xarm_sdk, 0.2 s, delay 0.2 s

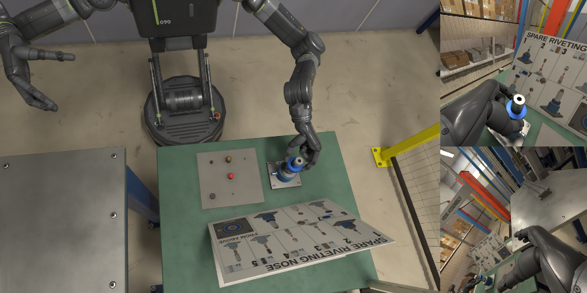R 431 -284 386, 35 91 -24, 91 -39 -13, 96, tips 15 -12 123, 21 106 124, 4 106 125, -13 107 122, -28 104 102. L 635 301 127, 55 -44 -71, -63 -77 -1, 28, tips 15 -16 124, 15 -73 125, 7 -45 62, -10 -43 56, -22 -42 51. Base. Camera 825 -33 911, -33 13 -93, 17 98 7
right.set_servo_cartesian([431.5, -284.3, 386.2, -152.0, -74.3, 39.9])
right.set_gripper_position(850)
right.move_thumb(14.9, -12.0, 123.1)
right.move_index(21.1, 105.7, 124.2)
right.move_middle(3.9, 106.3, 125.3)
right.move_ring(-12.6, 106.7, 121.6)
right.move_little(-28.2, 104.4, 102.2)
left.set_servo_cartesian([635.2, 301.4, 126.6, -179.2, -45.0, -39.9])
left.set_gripper_position(245)
left.move_thumb(14.5, -16.4, 124.2)
left.move_index(15.0, -73.3, 125.0)
left.move_middle(6.7, -44.8, 62.5)
left.move_ring(-10.0, -43.3, 55.6)
left.move_little(-21.9, -42.0, 51.1)
base.move(0.0, 0.0, 0.0)

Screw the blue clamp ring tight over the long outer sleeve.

right.set_servo_cartesian([431.3, -284.4, 386.2, -152.1, -74.3, 40.0])
left.set_servo_cartesian([634.9, 302.1, 96.5, -179.2, -45.0, -39.9])
left.set_gripper_position(109)
left.move_thumb(15.2, -29.0, 122.3)
left.move_index(16.5, -61.1, 122.5)
left.move_middle(6.7, -44.8, 62.4)
left.move_ring(-10.1, -43.6, 55.3)
left.move_little(-21.5, -42.1, 51.3)
base.move(0.1, 0.0, 0.0)
